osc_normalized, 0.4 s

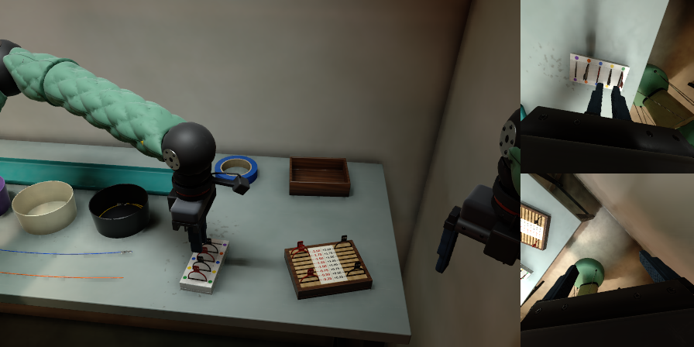R 690 -482 257, 0 0 -100, 0 -100 0, 110. L 616 -9 92, 0 0 -100, -88 -48 0, 16. Camera 206 -521 700, 62 54 -57, 65 -76 0

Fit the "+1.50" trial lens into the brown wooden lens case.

[0.000, 0.000, 0.000, 0.000, 0.000, 0.000, -1.00, -0.017, -0.020, -0.132, 0.000, 0.000, 0.000, 0.70]
